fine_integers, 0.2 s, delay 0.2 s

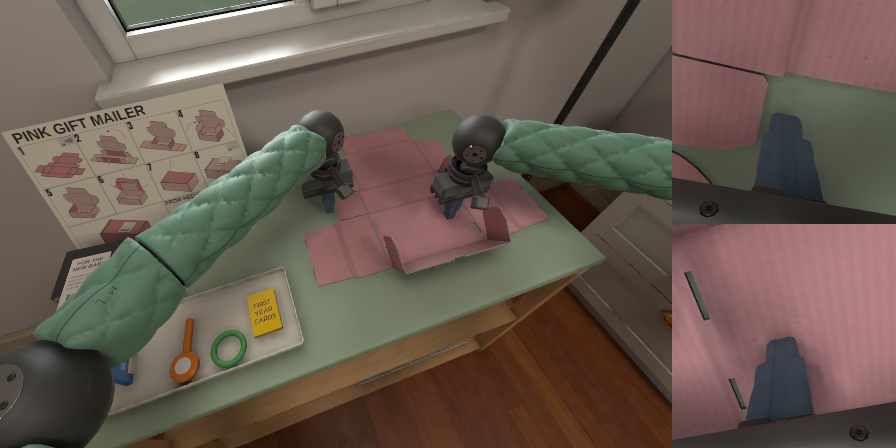R 855 -170 15, 0 0 -100, -5 100 0, 0. L 942 101 27, 0 0 -100, -5 100 0, 0. Base. Camera 482 161 579, 59 -9 -80, -23 -97 -6
85506,-17014,1488,740,-31382,26,0,94206,10100,2680,-724,31406,17,0,0,0,0

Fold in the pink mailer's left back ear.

85430,-17046,260,755,-31358,23,0,94255,9601,1410,-724,31410,13,0,3,-4,-4
